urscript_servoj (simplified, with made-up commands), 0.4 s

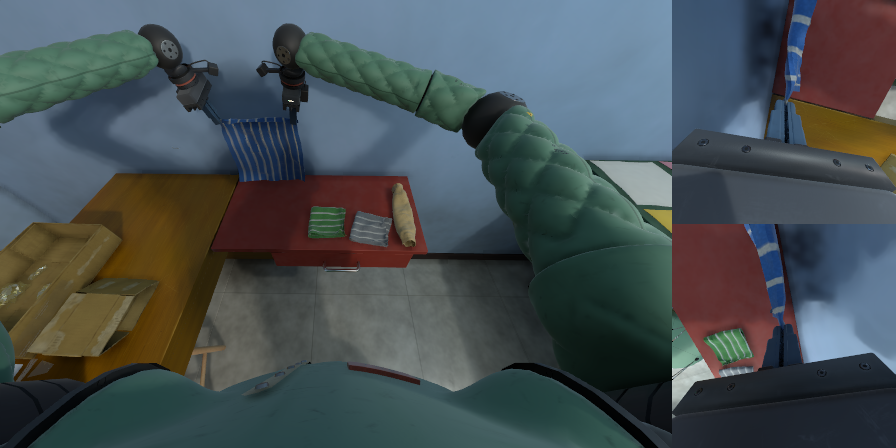R joints 85 14 -78 86 75 -88 -21, 861 142 1065, 21 14 -97, 98 -1 21, 2. L joints 97 59 -95 94 96 -74 -57, 863 394 1063, 20 -19 -96, -98 2 -20, 2. Torso joints 683. Base. Head 0 52. Camera 141 5 1435, 61 0 -79, 0 -100 0
right: servoj([1.4783, 0.2516, -1.3610, 1.4948, 1.3058, -1.5362, -0.3658])
right: rq_move(249)
left: servoj([1.6937, 1.0287, -1.6629, 1.6451, 1.6723, -1.2972, -1.0005])
left: rq_move(249)
set_torso([0.683])
set_base([0.000, 0.000, 0.0000])
set_head([-0.0011, 0.9002])

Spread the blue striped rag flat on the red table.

right: servoj([1.4718, 0.2627, -1.3848, 1.5050, 1.2161, -1.4797, -0.3679])
right: rq_move(254)
left: servoj([1.6674, 1.0280, -1.6571, 1.6522, 1.6044, -1.2040, -0.9938])
left: rq_move(255)
set_base([0.000, 0.000, 0.0001])
set_head([0.0011, 0.8990])
